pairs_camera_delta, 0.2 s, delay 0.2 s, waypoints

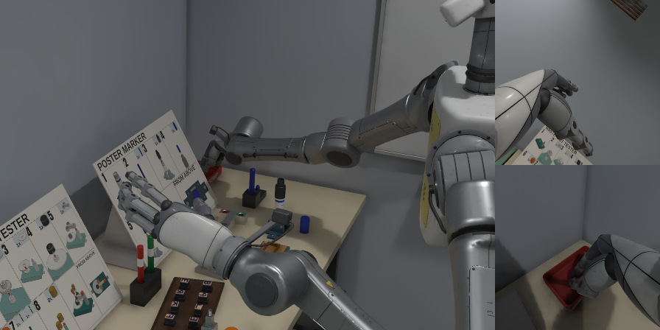R -139 19 2468, -56 78 28, -11 -40 91, 0, tips 16 37 134, 18 58 136, 7 49 68, -12 46 60. L -124 41 1267, -37 -42 83, 84 23 49, 104, tips 9 10 133, 25 -112 135, 7 -113 135, -11 -113 131. Base. Camera 1069, 4 -91 -41

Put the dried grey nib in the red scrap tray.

R: position x=+0 y=+7 z=+3 rotation rx=+0.3 ry=+0.5 rz=+0.3 grip=-1 thumb thumb_x=+4 thumb_y=+34 thumb_z=-16 index index_x=+7 index_y=-37 index_z=-21 middle middle_x=+0 middle_y=+0 middle_z=+0 ring ring_x=+0 ring_y=+0 ring_z=+0 | L: position x=+0 y=+0 z=+0 rotation rx=+0.0 ry=+0.0 rz=+0.1 | base forward=+0 left=+0 turn_left=+0.0
